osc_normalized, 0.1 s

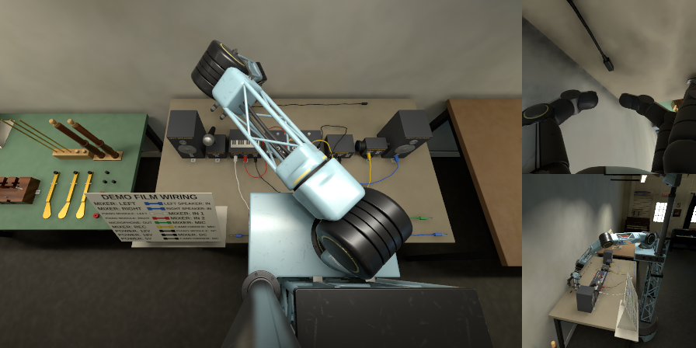R 831 375 77, 22 53 -82, -88 47 7, 30, tips 0 -28 158, 30 122 159, 0 25 160, -30 123 158. Base. Head 0 69. Camera -3 204 1103, 36 0 -93, 0 -100 0

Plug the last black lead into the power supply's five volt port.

[0.001, 0.007, -0.021, 0.004, 0.022, -0.002, 0.61, 0.000, 0.000, 0.000, 0.000, 0.000, 0.000, 0.000, 0.000, 0.000, 0.000, 0.000, 0.000, 0.000, 0.000, 0.000, 0.000, 0.000]
